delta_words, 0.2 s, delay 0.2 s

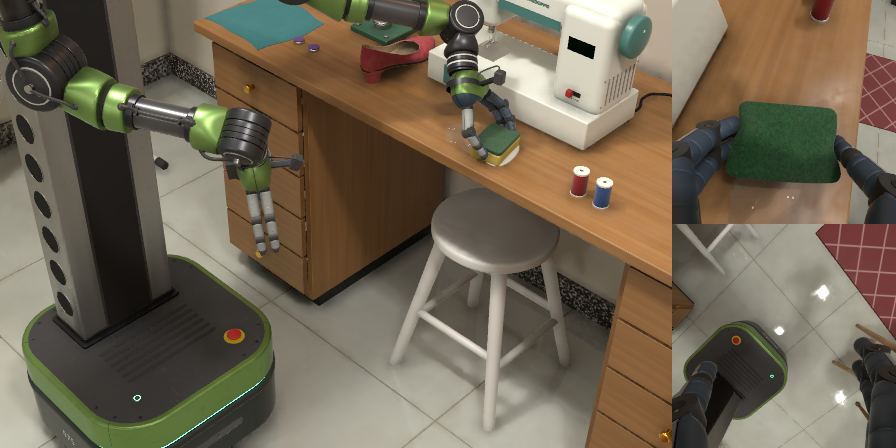R -133 1105 1424, 12 99 2, 13 0 -99, 126, tips 0 -75 146, 12 74 147, -12 74 147. L 303 1106 1675, 47 82 -33, -56 0 -83, 83, tips 0 51 145, 12 -48 146, -12 -49 146. Camera 1131, 0 62 79, 100 1 0

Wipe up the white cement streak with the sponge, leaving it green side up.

R right 0 tipaway 0 L right 14 down 1 near 15 tipaway 0 close 15t500497500i500503500m500503500
